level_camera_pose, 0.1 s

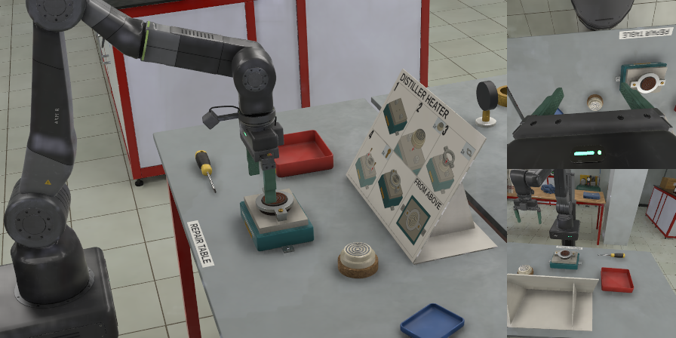R -40 764 1426, 0 100 0, -26 0 97, 110. Base. Camera 1007, -3 46 89, 100 7 0
R490691607500600500474500597110 B500500500

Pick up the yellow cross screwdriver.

R489692610500600500478500598070
